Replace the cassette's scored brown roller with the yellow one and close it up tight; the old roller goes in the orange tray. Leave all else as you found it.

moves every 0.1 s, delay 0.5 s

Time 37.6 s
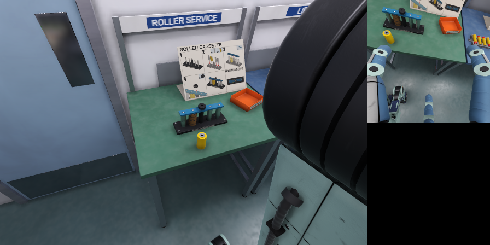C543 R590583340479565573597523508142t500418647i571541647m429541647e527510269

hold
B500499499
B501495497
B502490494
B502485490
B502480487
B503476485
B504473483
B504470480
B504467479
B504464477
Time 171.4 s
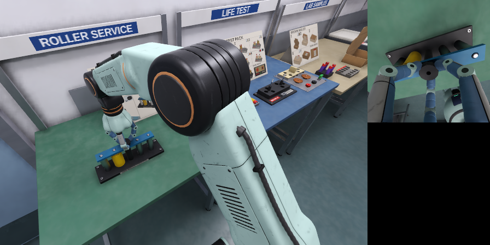C543 R445621358500600500597500476031t500476646i521509646m483516646e505529302

hold
hold
R500491500t500492500i507504500m493503500
R500481500501500501500t500488500i510507500m490506500
R501476499505500505500m491505500
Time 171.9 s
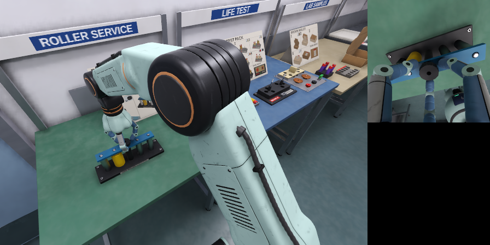C543 R445621358500600500597500475045t500469646i527515646m474517646e505529302

R502476498509500509500
R505477496511500512500
R506478495512500513500
R507479493513500513500
R508480492512500513500
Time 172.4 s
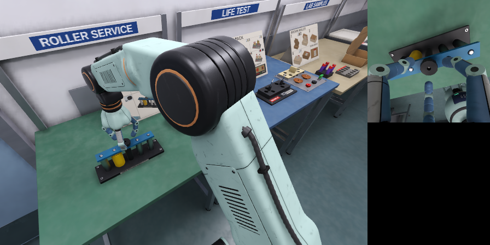C543 R445614358497600503597504475066t500459647i535520646m465520647e508526299

R508480491512500513500
R509479491512500513500
R509480491512500513500
R509481492512500513500
R509482492512500512500
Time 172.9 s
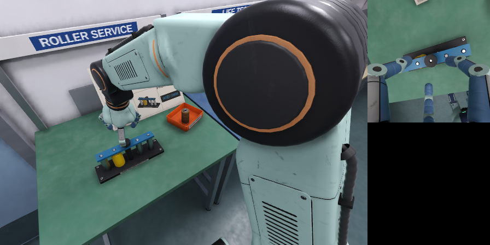C543 R448602356474593525592532479070t500457646i537522646m463521646e524514284

R508484492510500510500
R505489494507500508500
R502494497504500505500
R501498500502500502500
R500499500
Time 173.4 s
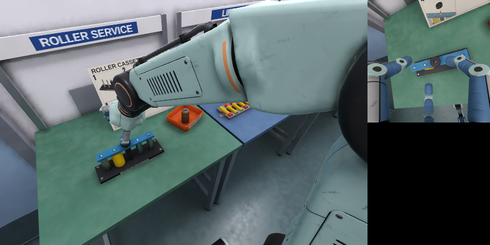C543 R452591351453576545582557489070t500457646i537522646m463521646e540509270

hold
hold
hold
hold
R500500501
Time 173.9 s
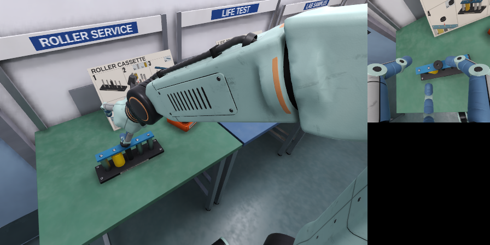C543 R454588350447568550577564494070t500457646i537522646m463521646e544508265

hold
R500501501
hold
hold
hold
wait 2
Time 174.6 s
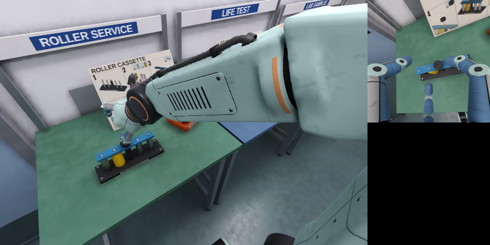C543 R453588350447568550577564494070t500457646i537522646m463521646e544508265

hold
hold
hold
hold
hold
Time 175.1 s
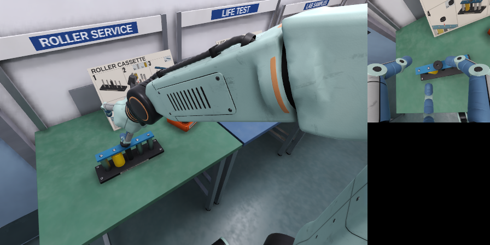C543 R454588350447568550577564494070t500457646i537522646m463521646e544508265

hold
hold
hold
hold
hold
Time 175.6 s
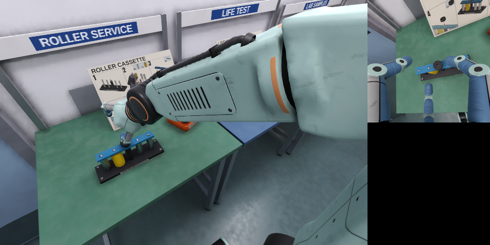C543 R454588350447568550577564494070t500457646i537522646m463521646e544508265

done
